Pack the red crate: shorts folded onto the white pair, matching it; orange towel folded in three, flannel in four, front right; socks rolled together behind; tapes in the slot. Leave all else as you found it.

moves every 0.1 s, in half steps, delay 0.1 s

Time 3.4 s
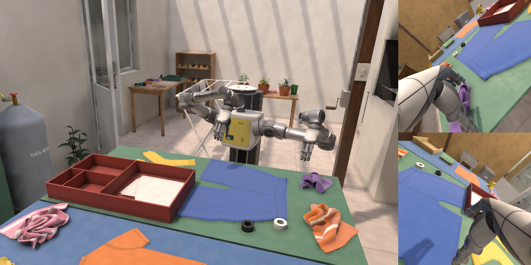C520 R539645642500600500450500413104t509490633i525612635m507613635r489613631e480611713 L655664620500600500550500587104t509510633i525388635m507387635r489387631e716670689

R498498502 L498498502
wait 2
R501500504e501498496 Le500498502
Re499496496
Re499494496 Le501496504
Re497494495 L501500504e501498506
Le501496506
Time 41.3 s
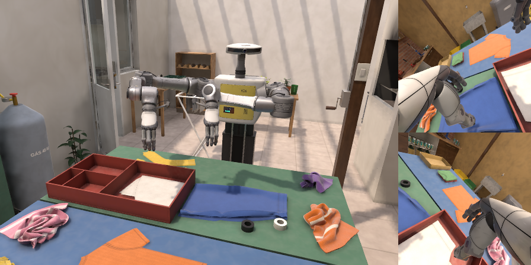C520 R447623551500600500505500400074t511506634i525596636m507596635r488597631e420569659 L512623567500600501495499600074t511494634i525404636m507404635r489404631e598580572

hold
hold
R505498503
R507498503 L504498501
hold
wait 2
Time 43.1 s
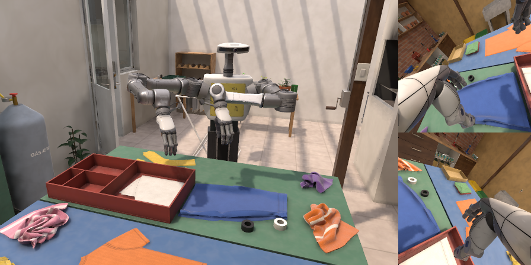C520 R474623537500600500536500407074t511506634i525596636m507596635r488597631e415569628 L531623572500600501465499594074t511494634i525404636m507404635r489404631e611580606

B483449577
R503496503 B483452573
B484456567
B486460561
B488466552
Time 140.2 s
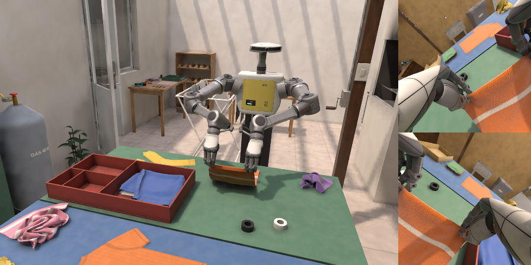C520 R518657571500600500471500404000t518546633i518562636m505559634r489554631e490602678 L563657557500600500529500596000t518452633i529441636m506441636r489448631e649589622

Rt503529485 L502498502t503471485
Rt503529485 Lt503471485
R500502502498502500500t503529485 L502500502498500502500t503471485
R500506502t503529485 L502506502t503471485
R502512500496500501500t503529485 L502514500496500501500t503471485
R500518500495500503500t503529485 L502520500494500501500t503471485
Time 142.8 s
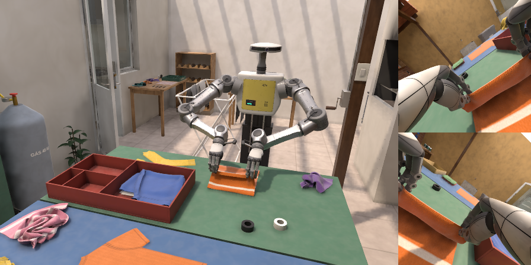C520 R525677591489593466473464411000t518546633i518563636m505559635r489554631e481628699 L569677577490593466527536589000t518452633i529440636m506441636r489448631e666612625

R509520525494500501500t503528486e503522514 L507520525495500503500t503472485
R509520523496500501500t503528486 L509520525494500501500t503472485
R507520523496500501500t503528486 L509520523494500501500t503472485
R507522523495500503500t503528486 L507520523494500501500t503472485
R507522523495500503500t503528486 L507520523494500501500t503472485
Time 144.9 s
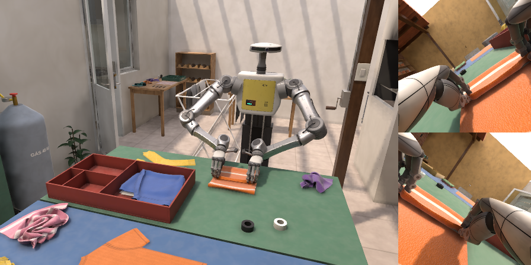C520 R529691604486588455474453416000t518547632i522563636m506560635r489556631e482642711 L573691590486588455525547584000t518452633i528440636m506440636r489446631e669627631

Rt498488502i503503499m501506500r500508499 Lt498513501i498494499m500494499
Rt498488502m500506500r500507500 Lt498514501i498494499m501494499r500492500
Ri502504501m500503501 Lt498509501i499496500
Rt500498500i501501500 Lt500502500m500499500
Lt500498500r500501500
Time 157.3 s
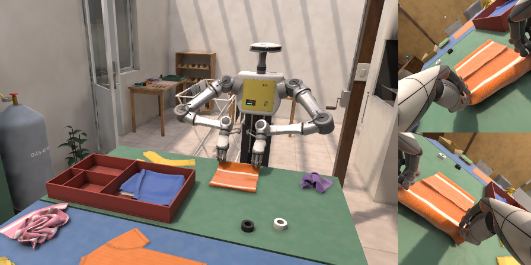C520 R539683638500600499471499404000t518548632i525565635m506561634r489558631e473631714 L585683624500600498529502596000t518453632i526438635m507438635r489443632e677616628

R493472477506500499500t502524487 L493472475505500497500t503474486
R493474475506500499500t502524488 L492474473506500499500t503473486
R494474473506500499500t502524488 L495476475506500499500t503473486m500510495
R494476473504500499500t502524487 L494476473504500499500t503473486
R492480473504500499500t502524487 L492480473504500499500t503473486
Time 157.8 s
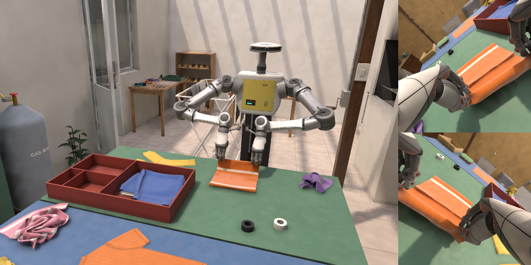C520 R537676631501600504471504404000t518548632i525565635m506561634r489558631e473624708 L583676617502600504529496596000t518453632i526439635m506439635r489444632e676609625

R492482473505500497500t502524487 L492482473506500499500t503473486
R490482472505500497500t502524487 L492482473506500499500t503473486e488474492
R491484469506500499500t502524487 L491484469506500499500t503473486
R491484467506500499500t502524488 L491484469508500498500t503473486
R491486469506500499500t502524488 L491484467508500498500t503473486
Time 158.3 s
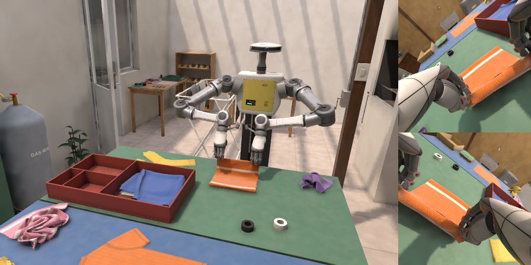C520 R535672623503599510471510405000t518548631i525565635m506561634r489558631e474620703 L580672609503599510529490595000t518453632i526439635m506439635r489444632e674604624

R491486469506500499500t502524487 L491488467506500499500t503473486
R491488467508500498500t502524487i497480492e509480476 L491490467506500499500t503473486
R491490467508500498500t502524487e511482475 L491492469506500499500t503473486
R489496470506500499500t502524487e511486477 L491496469505500497500t503473486
R489498470505500497500t502525487 L491498469505500497500t503473486
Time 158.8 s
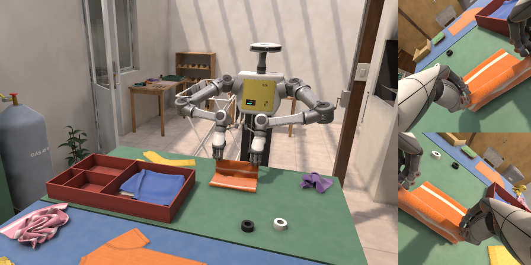C520 R532670614505598517471518406000t518548632i525565635m506561634r489558631e477615697 L577670601505598516529483594000t518453632i526439635m506439635r489444632e670600623

R491502469505500497500t502525487 L491500469506500499500t503473486
R491502469506502499500t502525487 L491504469506500499500t503473486
R491506469506502499500t502525487m500492496 L491508469506500499500t503473486
R491510469506500499500t502525487 L491508469506500499500t503473486
R492512473504500499500t502525487 L492510473506500499500t503473486
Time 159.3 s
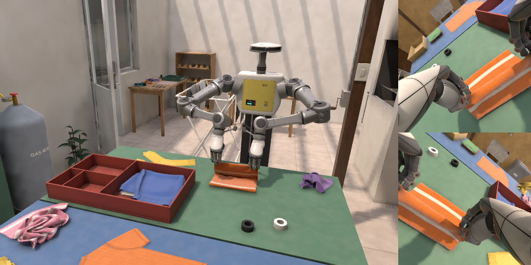C520 R529671606507597523471524407000t518548632i524564635m506561634r489558631e481614691 L575671592508597523528476593000t518453632i526439635m506439635r489444632e665600622

R493510479504500499500t502525487 L495510478504500499500t503473486
R495508485t502525487 L497508484502500500500t503473486e482500500
R496504489502500500500t502525487 L497506488502500500500t503473486
R499502494t502525487 L499502494t503473486
Rt502525487 Lt503473486
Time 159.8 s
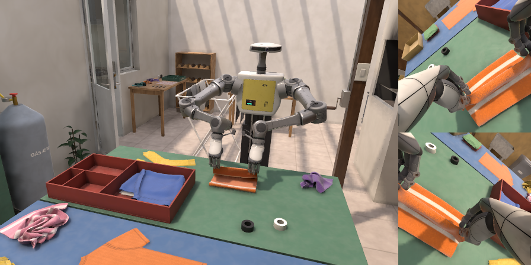C520 R527674601508596527472528408000t518548632i524564635m506561634r489558631e484614688 L573674587509596527528472592000t518453632i526439635m506439635r489444632e661600622

Rt502525487 Lt503473486
Rt502525487 Lt503473486
R500498502t502525487 Lt503473486
R500500498t502525487 L502502498t503473486
R499504496502500500500t502525487 L499504496502500500500t503473486
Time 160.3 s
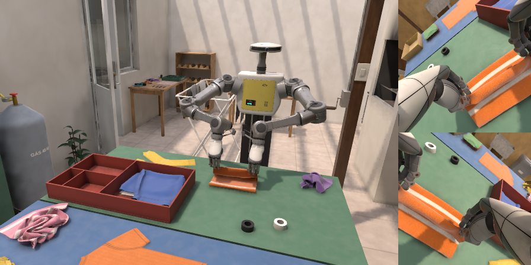C520 R527674600508596527472528408000t518548632i524564635m506561634r489558631e484614688 L573674586509596526528472592000t518453632i526439635m506439635r489444632e661601622

R498508492506500499500t502525487 L498508492506500499500t503473486
R497512488505500497500t502525487 L498512490508500498500t503473486
R495516485505500497500t502525487 L497516488508500498500t503473486
R495520485508500498500t502525487 L497520486508500498500t503473486
R497522484508500498500t502525487 L497522486508498498500t503473486
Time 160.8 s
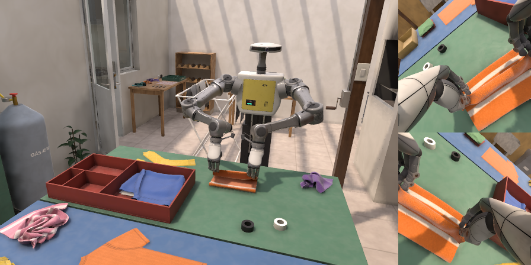C520 R526678597510594533473534410000t518548632i524564635m506561634r489558631e488615684 L572678583510594533528465590000t518453632i526439635m506439635r489444632e656603623

R497522486508502498500t503525487 L497524488506498499500t503473486
R497522486506500499500t503525487 L497524488506500499500t503473486
R496522489506500499500t503525487 L498524490505500497500t503473486
R496522491504500499500t503525487 L498522492503500497500t503473486
R498518492502500500500t503525487 L499518496504500499500t503473486
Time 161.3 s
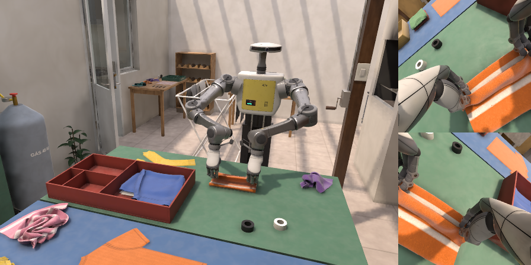C520 R525685593512591539473541413000t518548632i524564635m506561634r489558631e495617680 L571685580512591539526459587000t518453632i526439635m506439635r489444632e649606624

R499514496502500500500t503525487 L502514498t503473486
R500510498t503525487 L502510500t503473486
Rt503525487 L502504500t503473486
Rt503525487 Lt503473486
Rt503525487 L500498502t503473486
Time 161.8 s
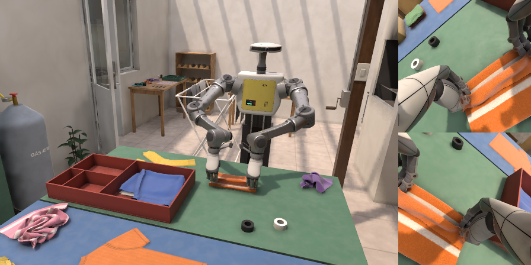C520 R525688592513591540473542413000t518548632i524564635m506561634r489558631e497618679 L571688579512591540526458587000t518453632i526439635m506439635r489444632e648608625

Rt503525487 Lt503473486
Rt503525487 Lt503473486
Rt502523489i498482493m500493497 Lt502476488i496517493m500509496
Rt500510496i499489497m500498499r500504500 Lt500489495i497508497m500503498r499496500
Rt498494501i500499499m500504500r500508500 Lt498505501i499498500m501496500r500492499
Rt498487502i500504500m500507501r500509500 Lt498512502i499494500m501494500r500489500
Rt497486502m500506501 Lt498514502i500494500m501494500r500492500
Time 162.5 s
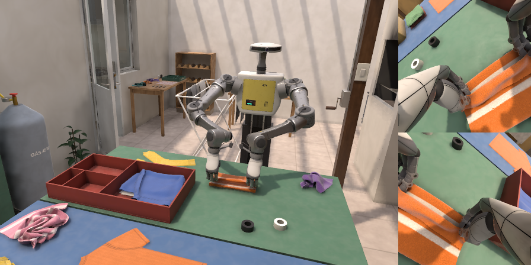C520 R525688592512591540473542413003t518544632i525563635m506563634r489564631e497618679 L571688579512591540526458587003t518456633i525437635m506437635r489438631e648608625

hold
Rt499497500m500501500 Lt499503500
hold
Rt500498500i500503500m500503500r500503500 Lt500502500i500497500m500497500r500497500
Rt499494500i500506500m500506500r500507500 Lt499506500i500494500m500494500r500493500
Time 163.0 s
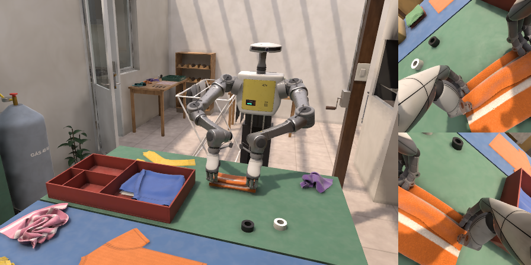C520 R525688592512591540473542413019t516533634i525568635m507568635r489568631e497618679 L571688579512591540526458587020t516467634i525431635m507431635r489431631e648608625

Rt499492500i500508500m500508500r500508500 Lt499507500i500492500m500493500r500492500
Rr500506500 Li500495500
hold
Lt500501500
hold
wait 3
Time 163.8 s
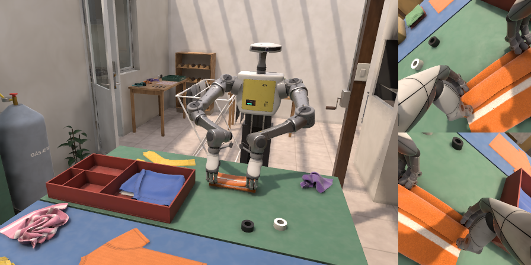C520 R525688592512591540473542413035t514525634i525576635m507576635r489577631e497618679 L571688579512591540526458587034t514474634i525424635m507424635r489423631e648608625

hold
L503496503
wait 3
R500494500498500500500t500498500i500502500m500502500r500502500 L500494500498500500500t500502500i500498500m500498500r500498500
R500488498494500501500 L499488496494502501500
R500482498491500504500t499496500i500504500m500504500r500504500 L498484492490502502500t499504500i500496500m500496500r500496500
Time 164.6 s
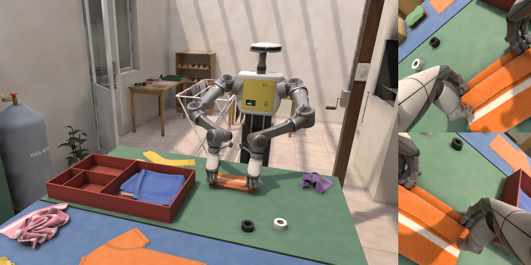C520 R525687591512592538473540412038t514524634i525578635m507578635r489578631e496618679 L571687578512592538527460588037t514476634i525423635m507423635r489422631e648608625

R502480498487500505500t500498500i500502500m500502500r500502500 L498480492486500503500t500502500i500499500m500498500r500499500
R500478498483500506500t500497500i500502500m500502500r500502500e484494510 L499478494483500506500t499503500i500497500m500497500r500497500e511490496
R500478500479500507500 L499478496479500507500
R500478500477500507500i500501500m500501500r500501500 L500478500477500507500
R500482502477500507500 L500482502477500507500
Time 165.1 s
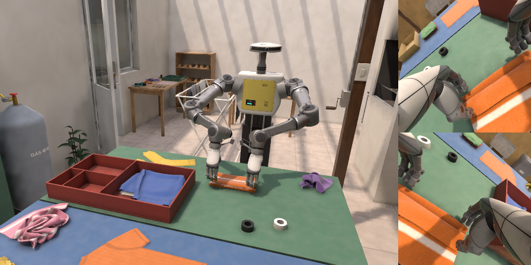C520 R524682590506597522471523407044t514520634i525581635m507581635r489581631e490617684 L570682576508597522528477593044t514479634i525419635m507419635r489418631e654605623

R502486502477500507500 L500486502479500509500
R503488503480500504500 L501490504481500508500
R503492503484500503500 L503492503485500505500
R501494504488500503500 L503494503489500504500
hold
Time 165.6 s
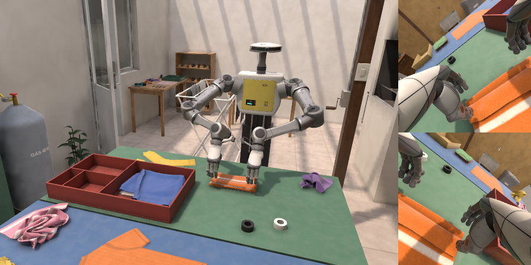C520 R524679589502600506471506405045t514520634i525581635m507581635r489582631e486620689 L570679575502600506529494595044t514479634i525419635m507419635r489418631e660607624

hold
L500498502
hold
Rt500499500i500501500m500501500r500501500 Lt500501500i500499500m500499500r500499500
R503498505497500503500 L501498506496500501500
R504498509493500504500t500498500i500502500m500502500r500502500 L502498510492500502500t500502500
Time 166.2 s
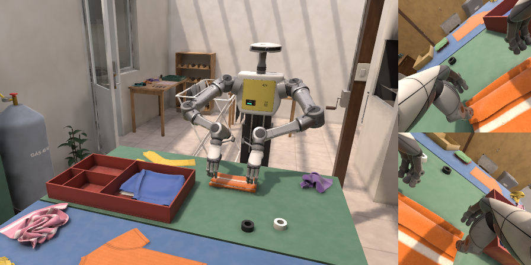C520 R524679589501600504471505405046t514520634i525582635m507582635r489582631e486620689 L569679575501600505529495595045t514480634i525418635m507418635r488417631e661607624

R505500513489500504500t500498500i500502500m500502500r500502500 L505498513488500503500t500503500i500498500m499498500r500498500
R507500515485500505500 L506500517484500503500t500502500r500499500
R508502519483500506500t499497500i500503500m500503500r500503500 L505502522483500506500t499503500i500496500m500496500r500496500e515516505
R510500518481500506500t500499500i500502500m500501500r500502500 L505502522481502506500t500501500i500499500m500499500r500499500
R510502520479500507500t499496500i500504500m500504500r500504500 L505502522481502506500t499504500i500496500m500496500r500496500
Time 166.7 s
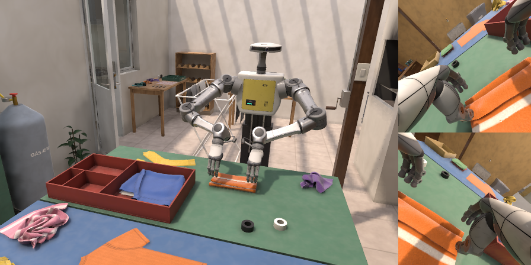C520 R526679592496599490471490405052t513517634i525585635m507585635r489586631e483626695 L570679579497599490530510595052t513483634i525415635m506415635r488414631e665611625

R510506518479500507500t500499500i500501500m500501500r500501500 L504506520481500506500t500502500i500499500m500499500r500499500
R508508517481500506500t499497500i500503500m500503500r500503500e496524521 L504506518481500506500t499503500i500497500m500497500r500497500
R508508517482498504500 L504508518483500506500
R505508515482500504500 L505508513483500506500
R503512514485500505500 L505512513483500506500
